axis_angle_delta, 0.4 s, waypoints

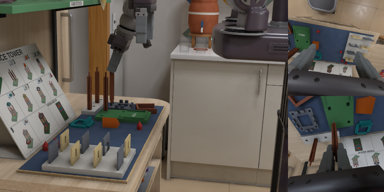R 497 -6 186, 34 1 -94, -3 100 0, 13. L 336 240 329, 0 0 -100, 0 100 0, 94. Base. Camera 112 1452 467, 17 -95 -25, -98 -19 2

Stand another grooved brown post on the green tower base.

right position: 1.9 5.9 -2.1; rotation: 0.11 0.10 0.99 0.6; gripper: 0.0
left position: 0.1 0.1 -0.1; rotation: -0.95 0.26 -0.20 0.1
base: 0.0 0.0 0.0
